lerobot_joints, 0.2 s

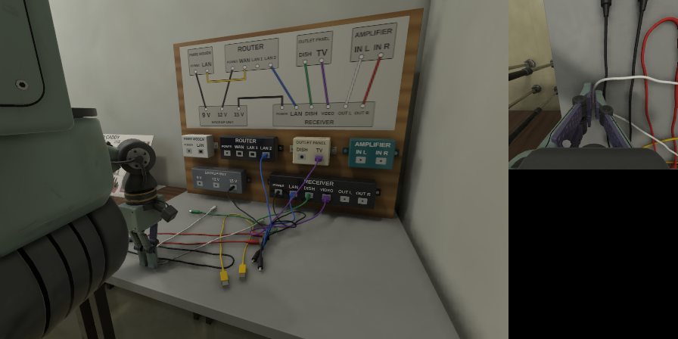R joints -102 94 89 136 -93 -88 -124, 505 186 797, 0 0 -100, 100 0 0, 3. Torso joints 609. Base. Camera 154 -213 1130, 90 35 -25, 35 -94 -2
{"j1.pos": -101.6, "j2.pos": 93.6, "j3.pos": 88.7, "j4.pos": 135.9, "j5.pos": -93.3, "j6.pos": -88.4, "j7.pos": -124.2, "grip.pos": 2, "t1.pos": 609.3, "forward.pos": 0.0, "left.pos": 0.0, "turn_left.pos": 0.0}

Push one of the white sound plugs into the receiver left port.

{"j1.pos": -101.6, "j2.pos": 94.7, "j3.pos": 85.5, "j4.pos": 135.5, "j5.pos": -96.4, "j6.pos": -89.9, "j7.pos": -123.9, "grip.pos": 0, "t1.pos": 609.4, "forward.pos": 0.0, "left.pos": 0.0, "turn_left.pos": 0.0}
